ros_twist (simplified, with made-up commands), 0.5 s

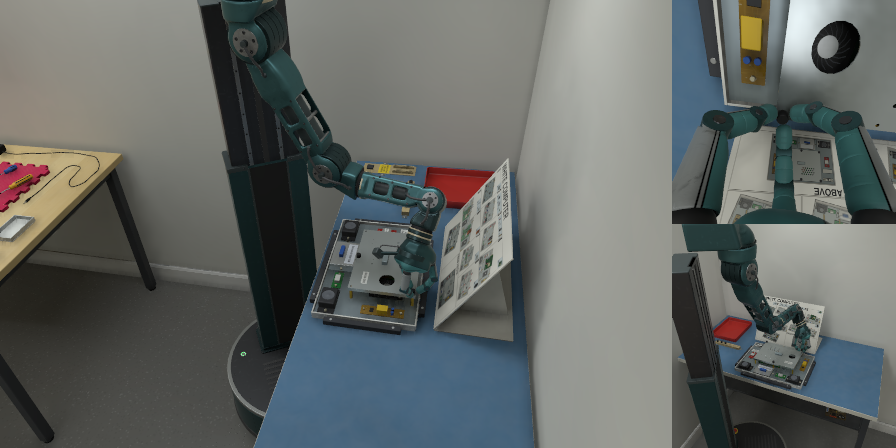R 385 262 71, 0 0 -100, -62 79 0, 15, tips 0 -17 151, 14 8 151, -13 7 150. Base. Camera 1258 -176 1043, -76 21 -62, 30 95 -5

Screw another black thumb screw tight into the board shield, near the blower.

twist: {linear: {x: 0.000, y: 0.000, z: 0.000}, angular: {x: 0.00, y: 0.00, z: 2.06}}
gripper: {position: 0.022}
thumb: {thumb_x: 0.000, thumb_y: -0.003, thumb_z: 0.001}
index: {index_x: 0.004, index_y: 0.002, index_z: 0.002}
middle: {middle_x: -0.003, middle_y: 0.002, middle_z: 0.003}
cmd_vel: {linear: {x: 0.000, y: 0.000}, angular: {z: 0.000}}
